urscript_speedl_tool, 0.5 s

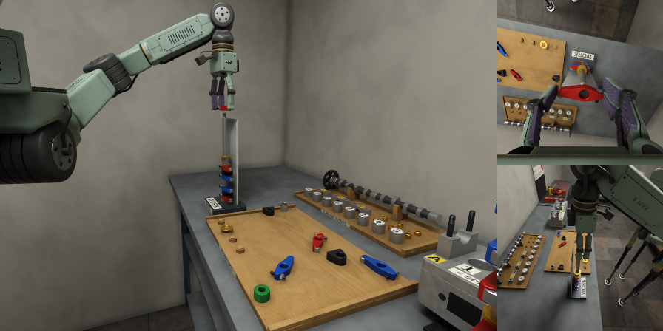R -77 -15 839, 0 100 0, -53 0 85, 76. Base. Camera 327, 0 21 98, 100 0 0

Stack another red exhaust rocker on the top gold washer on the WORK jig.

speedl(in_tool([0.000, 0.000, 0.050, 0.00, 0.00, 0.00]), a=5)
rq_move(103)
set_base([0.000, 0.000, 0.000])
